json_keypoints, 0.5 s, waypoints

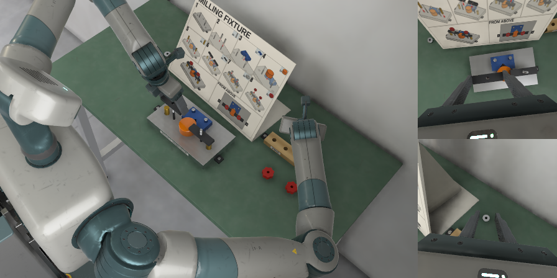R 787 -82 896, 53 40 -75, 60 -80 0, 45. L 488 197 965, 28 3 -96, 13 -99 0, 90. Camera 3 -549 2124, 35 41 -84, 78 -63 2
{"right": {"points": [722.9, -129.9, 985.4, 767.2, -56.1, 895.7, 806.3, -108.0, 895.9]}, "left": {"points": [454.5, 193.2, 1079.8, 494.6, 142.9, 964.6, 480.5, 251.7, 964.5]}}

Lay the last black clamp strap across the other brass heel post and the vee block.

{"right": {"points": [722.8, -129.9, 985.4, 767.2, -56.0, 895.8, 806.3, -108.0, 895.9]}, "left": {"points": [453.9, 194.7, 1068.3, 493.2, 148.6, 953.4, 480.9, 247.3, 952.6]}}
